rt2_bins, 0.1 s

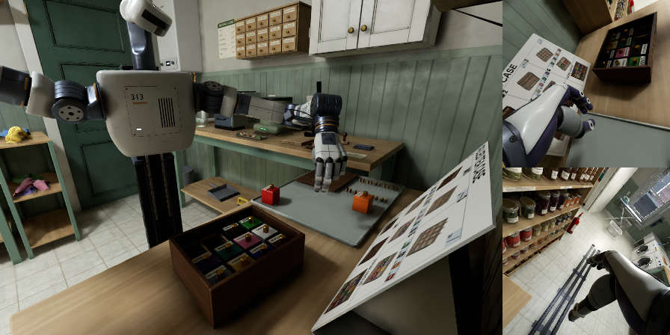R 444 -392 355, 0 0 -100, 42 -91 0, 96, tips 15 -12 123, 21 106 124, 4 106 125, -13 107 122, -28 104 102. L 567 318 130, -1 -2 -100, -81 59 -1, 17, tips 15 -31 124, 24 -63 125, 7 -63 126, -10 -40 66, -22 -39 60. Base. Camera 970 -127 376, -82 48 -32, 51 86 -1

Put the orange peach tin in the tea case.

0 128 128 128 128 128 128 0 128 128 128 128 128 128 128 128 128 128 128 128 128 128 128 129 147 128 128 129 132 210 128 128 128 128 128 128 128 128 128 128 128 128 128 128 128 128 128 128
